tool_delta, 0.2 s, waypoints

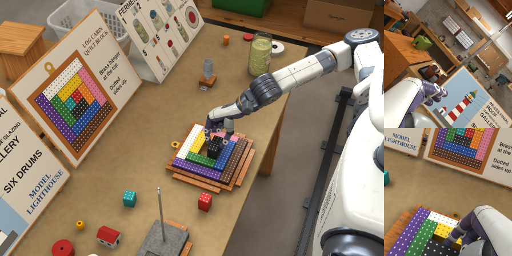R 66 968 832, -17 91 -37, -91 -1 41, 14, tips 15 25 124, 15 64 126, 6 45 63, -10 43 56, -22 41 51. L -179 786 236, -30 6 95, 95 3 30, 96, tips 15 12 123, 21 -106 124, 4 -106 125, -13 -107 122, -28 -104 102. Base. Camera 1043, 0 74 68, 100 0 0

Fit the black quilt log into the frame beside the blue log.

R496500510500500500486t501516496i502485496m500500500r500500500l501499500
